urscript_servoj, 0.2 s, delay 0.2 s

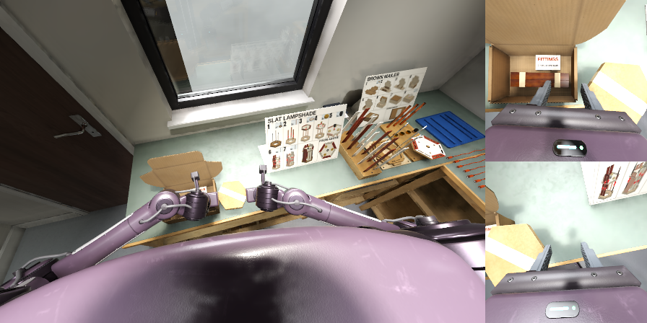R joints 3 43 -53 124 -13 -76 78, 363 -107 142, 44 -1 -90, -2 -100 0, 58. L joints 11 42 -54 122 -43 -75 105, 366 105 144, 44 0 -90, -1 -100 -1, 59. Torso joints 911. Base. Head -8 58. Camera 122 -9 788, 52 -7 -85, -14 -99 0
servoj([0.0596, 0.7527, -0.9320, 2.1597, -0.2330, -1.3290, 1.3587]) # right
rq_move(120) # right
servoj([0.2006, 0.7392, -0.9414, 2.1294, -0.7493, -1.3048, 1.8312]) # left
rq_move(118) # left
set_torso([0.911])
set_base([0.000, 0.000, 0.0000])
set_head([-0.1396, 1.0133])

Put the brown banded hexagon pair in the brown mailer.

servoj([0.0574, 0.7518, -0.9311, 2.1639, -0.2341, -1.3231, 1.3585]) # right
rq_move(117) # right
servoj([0.2017, 0.7409, -0.9431, 2.1345, -0.7461, -1.2968, 1.8323]) # left
rq_move(92) # left
set_base([-0.004, 0.026, 0.0290])
